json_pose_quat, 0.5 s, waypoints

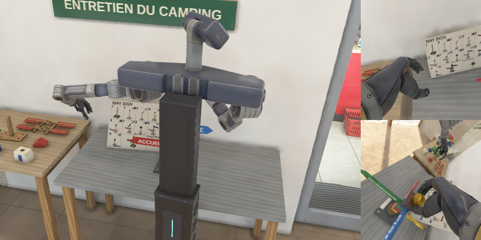R 391 217 1092, 0 0 -100, -28 96 0, 39, tips 15 19 125, 23 73 126, 6 72 126, -10 40 66, -21 39 59. L 314 683 1039, 15 -40 -91, -94 -35 0, 56, tips 15 -12 125, 24 -82 125, 6 -83 125, -10 -40 66, -21 -40 59. Base. Camera -1131 -315 1938, 84 26 -48, 31 -95 3
{"right": {"position": [0.391, 0.217, 1.092], "rotation": [0.002, -0.143, 0.990, 0.000], "gripper": 0.039, "thumb": [0.015, 0.019, 0.125], "index": [0.023, 0.073, 0.126], "middle": [0.006, 0.072, 0.126], "ring": [-0.010, 0.040, 0.066], "little": [-0.021, 0.039, 0.059]}, "left": {"position": [0.314, 0.683, 1.039], "rotation": [0.123, 0.802, -0.557, 0.179], "gripper": 0.056, "thumb": [0.015, -0.012, 0.125], "index": [0.024, -0.082, 0.125], "middle": [0.006, -0.083, 0.125], "ring": [-0.010, -0.040, 0.066], "little": [-0.021, -0.040, 0.059]}, "base": [0.000, 0.000, 0.000]}

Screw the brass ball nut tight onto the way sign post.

{"right": {"position": [0.390, 0.217, 1.091], "rotation": [0.002, -0.105, 0.994, 0.000], "gripper": 0.018, "thumb": [0.017, 0.041, 0.119], "index": [0.022, 0.059, 0.123], "middle": [0.006, 0.060, 0.122], "ring": [-0.010, 0.040, 0.064], "little": [-0.021, 0.039, 0.058]}, "left": {"index": [0.024, -0.083, 0.125], "middle": [0.006, -0.082, 0.125], "little": [-0.021, -0.039, 0.059]}}
